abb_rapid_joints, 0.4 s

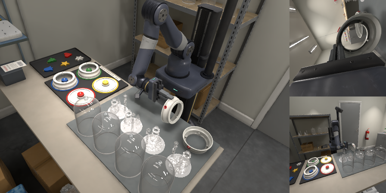R joints 3 52 108 88 95 -70, 411 204 157, -1 100 6, -1 6 -100, 3. Torso joints 518. Base. Camera 1031 569 763, -58 -49 -65, -69 72 8
MoveAbsJ [3.1,52.2,108.3,87.7,94.7,-70.2], vmax, fine, tool0;
g_MoveTo 3.5;
Set_torso [518.3];
Set_base [0.0,0.0,0.0];

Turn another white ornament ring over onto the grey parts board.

MoveAbsJ [2.0,64.3,104.5,90.7,105.8,-77.8], vmax, fine, tool0;
g_MoveTo 0.0;
Set_base [0.2,-0.1,0.0];
